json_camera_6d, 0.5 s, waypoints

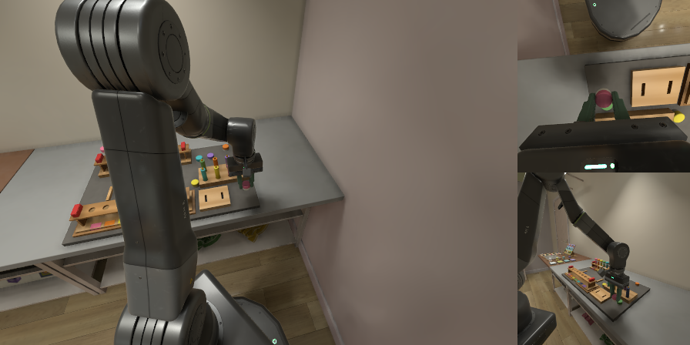R -46 42 756, 0 70 71, -97 16 -16, 28. Base. Camera 654, 0 -70 -71
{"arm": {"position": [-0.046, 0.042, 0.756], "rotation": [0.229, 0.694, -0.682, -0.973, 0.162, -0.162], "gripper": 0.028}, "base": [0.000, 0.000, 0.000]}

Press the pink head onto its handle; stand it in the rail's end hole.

{"arm": {"position": [-0.109, -0.048, 0.782], "rotation": [0.230, 0.695, -0.681, -0.973, 0.164, -0.162], "gripper": 0.018}, "base": [0.000, 0.000, 0.000]}
